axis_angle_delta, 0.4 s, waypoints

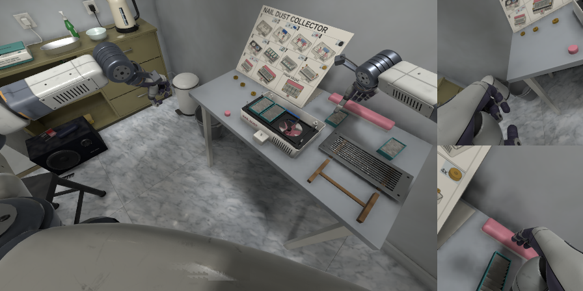R 744 -333 81, 5 2 -100, 81 -59 2, 96, tips 15 -16 121, 21 109 122, 4 110 124, -12 111 120, -28 107 101. L 557 342 104, 0 0 -100, -99 13 0, 11, tips 17 -29 106, 18 -66 108, 7 -43 74, -10 -40 66, -21 -40 59. Base. Head 14 54. Camera 121 18 520, 56 14 -81, 25 -97 0

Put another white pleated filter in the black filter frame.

right position: 0.1 -0.1 -6.4; rotation: 0.07 -0.39 0.92 0.7; thumb: 0.0 0.0 0.0; ring: 0.0 0.0 0.0; little: 0.0 0.1 0.0
left position: 0.0 0.0 0.0; gripper: 1.1; thumb: 0.0 0.1 0.0; index: 0.0 0.0 0.0; middle: 0.0 0.0 0.0; ring: 0.0 0.0 0.0; little: 0.0 0.0 -0.1
base: 0.0 0.0 0.0
head: 0.0 -0.1
